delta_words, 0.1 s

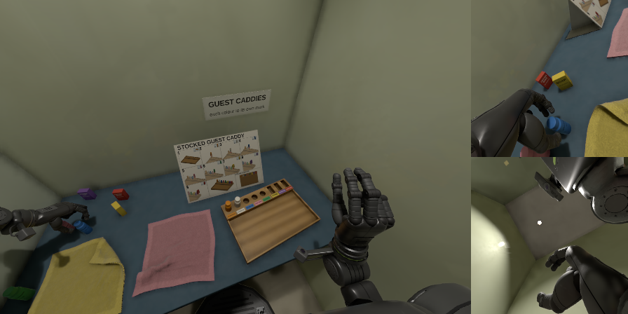R 222 246 206, -3 -55 84, -15 -82 -55, 50, tips 15 14 124, 24 79 125, 6 80 125, -10 40 66, -22 39 59. L -625 615 282, 0 100 0, -33 0 -95, 38, tips 15 -19 125, 24 -72 126, 6 -72 125, -10 -40 66, -22 -39 60. Base. Head -9 43. Camera 689, 0 68 74, 100 0 0

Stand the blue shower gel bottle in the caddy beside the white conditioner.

R right 0 tipaway 0t500500500i500500499r500500500l500500500 L right 0 tipaway 0 close 9t500495500i500506500m500505500l500500500 B500500500
